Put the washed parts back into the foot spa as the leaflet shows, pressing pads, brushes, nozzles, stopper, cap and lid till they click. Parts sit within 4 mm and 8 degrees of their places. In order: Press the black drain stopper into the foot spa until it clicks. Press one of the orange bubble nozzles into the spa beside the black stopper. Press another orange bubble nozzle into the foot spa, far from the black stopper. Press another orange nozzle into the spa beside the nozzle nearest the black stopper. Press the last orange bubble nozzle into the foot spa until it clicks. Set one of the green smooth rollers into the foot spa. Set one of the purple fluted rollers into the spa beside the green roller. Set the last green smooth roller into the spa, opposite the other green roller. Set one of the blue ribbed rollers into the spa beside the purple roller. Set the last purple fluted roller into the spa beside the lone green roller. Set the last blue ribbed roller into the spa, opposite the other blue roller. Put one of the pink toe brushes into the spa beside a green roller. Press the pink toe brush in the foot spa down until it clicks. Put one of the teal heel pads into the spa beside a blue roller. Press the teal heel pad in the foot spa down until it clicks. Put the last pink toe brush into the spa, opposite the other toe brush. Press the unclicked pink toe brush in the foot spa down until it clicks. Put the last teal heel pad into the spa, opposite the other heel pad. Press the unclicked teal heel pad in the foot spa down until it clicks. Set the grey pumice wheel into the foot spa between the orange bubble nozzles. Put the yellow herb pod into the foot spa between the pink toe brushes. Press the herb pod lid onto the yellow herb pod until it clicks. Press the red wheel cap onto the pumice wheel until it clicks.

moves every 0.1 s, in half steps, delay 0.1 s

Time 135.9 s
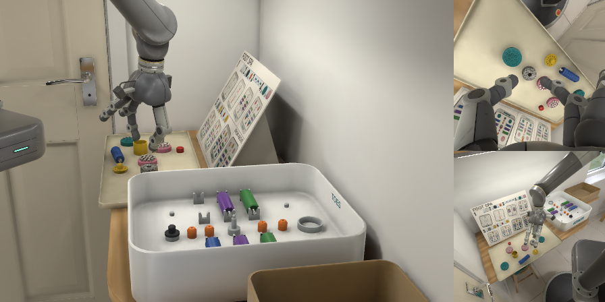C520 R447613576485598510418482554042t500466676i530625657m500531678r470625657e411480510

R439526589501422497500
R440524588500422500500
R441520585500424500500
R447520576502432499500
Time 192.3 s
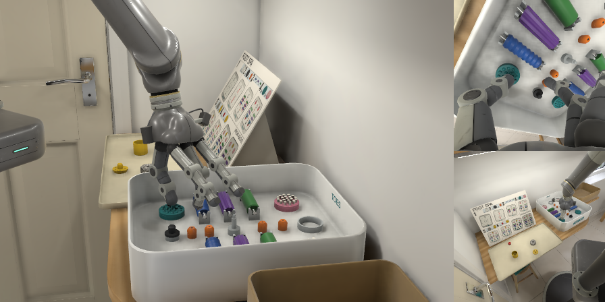C520 R479617497516597483568476430058t500458676i530625657m500540678r470624657e403476513

R499518498
R501522497
R501528497t500497501
R502530496
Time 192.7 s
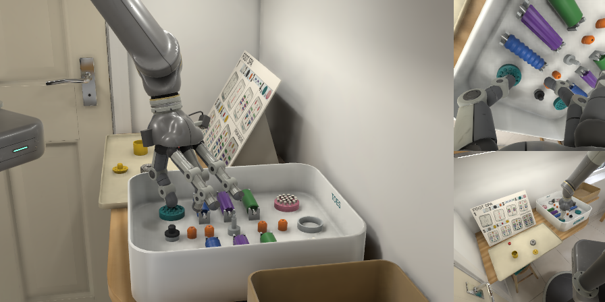C520 R479619497516597484568478430055t500461674i530625657m500540678r470624657e404476513

R504532495t500494502
Rt500492503
Rt500491504
Rt500490504
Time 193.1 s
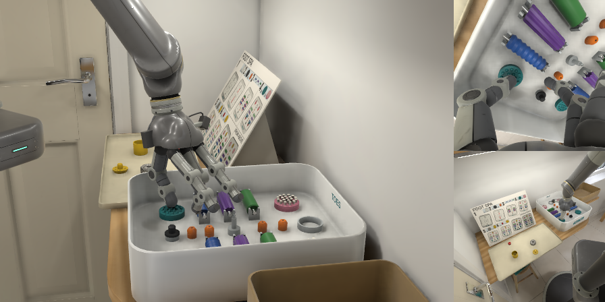C520 R479619498514598486569480430053t500463673i530625657m500540678r470624657e405477512

Rt500489505
R504520495t500487505m500501500
R504502495t500486505
R502482499t500486504
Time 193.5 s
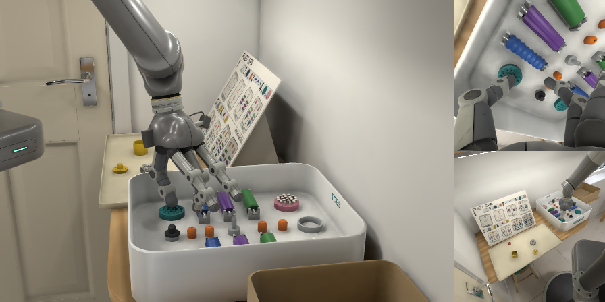C520 R479618497514598486569480430056t500461675i530625657m500540678r470624657e405477512

R496458508t500487502
R487434528t500498499
R478424553499500498500t500506498
R470436578502500503500t500508498
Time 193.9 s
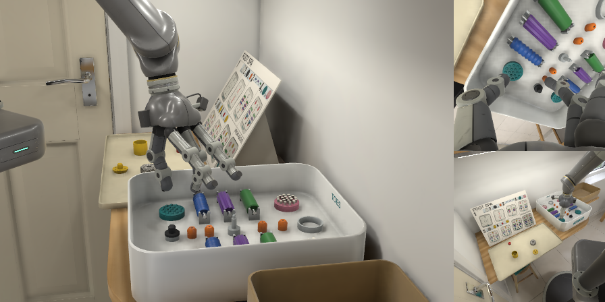C520 R477608501517597483568477430067t500449678i530625657m500540678r470624657e397473514

R466458597504500507500
R467486606508502509500
R467510609511502509500
R467526609512502511500
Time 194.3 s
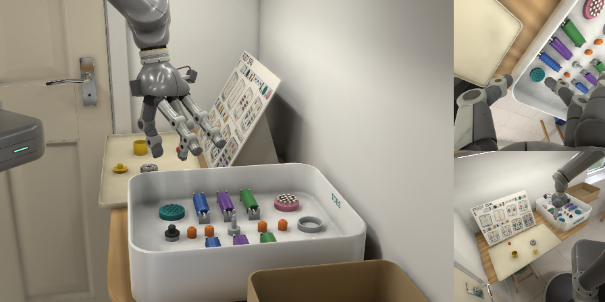C520 R470600523513598487568482429061t500456676i530625657m500540678r470624657e386470517

R465532607511502512500
R465534607512502511500
R465536607511502509500
R465536607509502506500
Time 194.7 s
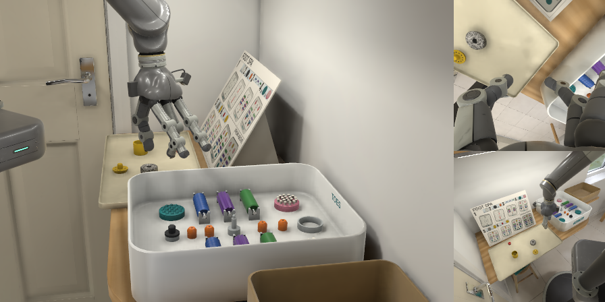C520 R461609550504600495568494427061t500456676i530625657m500540678r470624657e393472524

R465538607508502504500
R468538600505502504500
R470538589
R475536572
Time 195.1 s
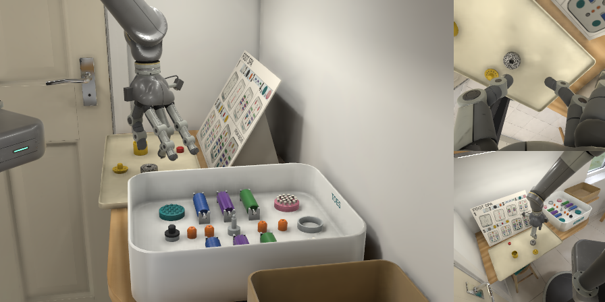C520 R455616570501600498567498426061t500456676i530625657m500540678r470624657e398475530

R483532547
R492524524
R497512509
hold
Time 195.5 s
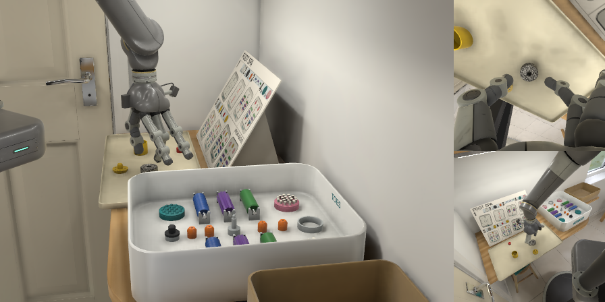C520 R451622579501600498567498426061t500456676i530625657m500540678r470624657e402479537

hold
hold
R501516497t500505499m500495500
R502532496500502500500
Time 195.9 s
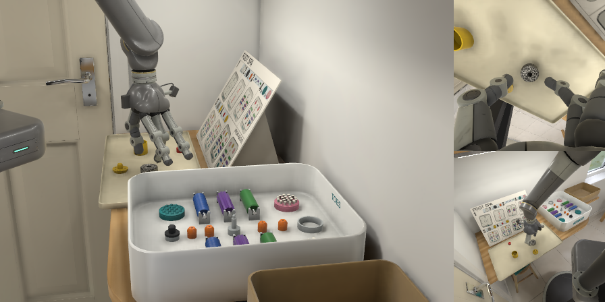C520 R451624579501600499567498426060t500457676i530625657m500540678r470624657e403479538

R502536499t500505500
R500530500t500505500m500495500
R499522498t500505500m500495500
R501514497t500505500
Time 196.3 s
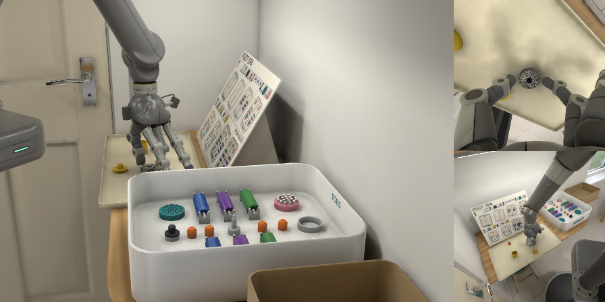C520 R451630579501600499566499425049t500462676i530625657m500535678r470624657e406482540

Rt500505500m500495500
R500502500t500505500m500496500
Rt500505500m500496500
Rt500501500m500498500
Rt500504499i500497502m500492498r500498503
